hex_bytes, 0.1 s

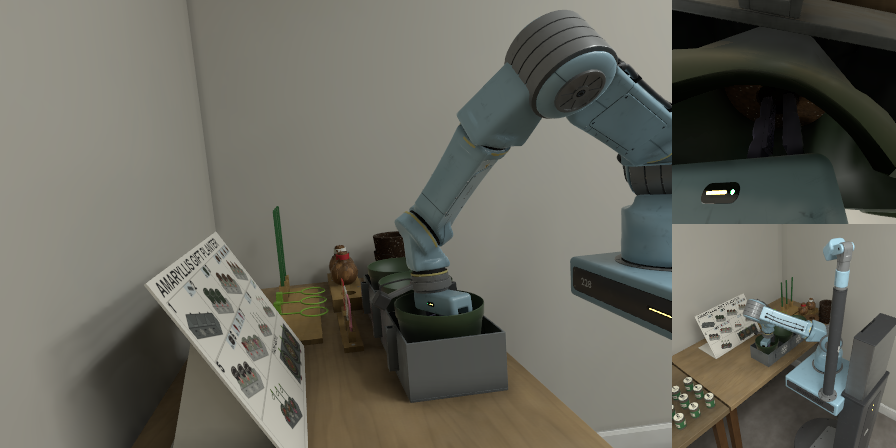R 148 309 744, 4 99 -9, -42 10 90, 10. Base. Camera 369, -1 12 99, 100 9 0

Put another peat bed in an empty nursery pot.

8007F87B3800800800D18800800800
